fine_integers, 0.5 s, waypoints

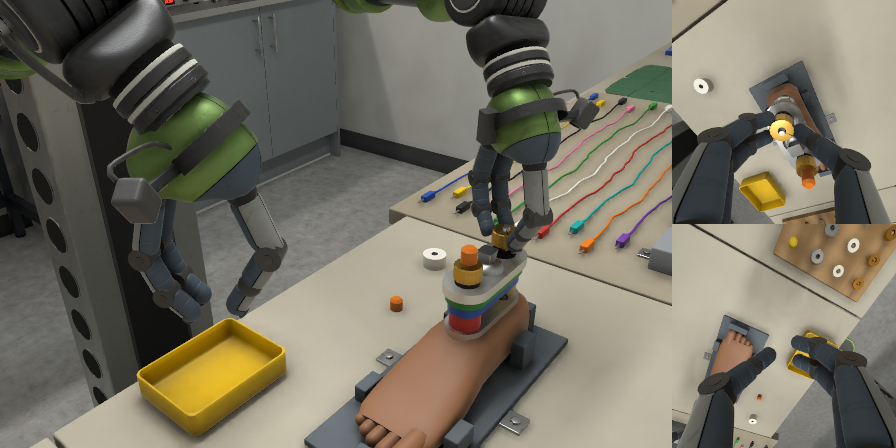R 530 -270 199, 0 0 -100, -85 -52 0, 17, tips 0 -17 145, 12 16 147, -12 16 147. L 615 36 153, -4 3 -100, 84 -53 -5, 19, tips 0 18 145, 12 -19 147, -12 -18 146. Base. Camera 865 -500 464, -60 65 -47, 75 66 -4
52998,-27010,19918,27390,-15365,45,1651,0,-1725,14519,1152,1635,14686,-1152,1636,14686,61490,3585,15308,-27154,-14937,349,1948,0,1818,14534,1152,-1853,14659,-1151,-1827,14643,0,0,0

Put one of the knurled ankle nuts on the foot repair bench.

53014,-27021,19894,27387,-15363,44,1679,0,-1746,14601,1152,1672,14698,-1151,1672,14698,56883,5064,17875,-27128,-14918,384,410,0,1072,14284,1152,-1052,14459,-1151,-1215,14451,4,-11,0
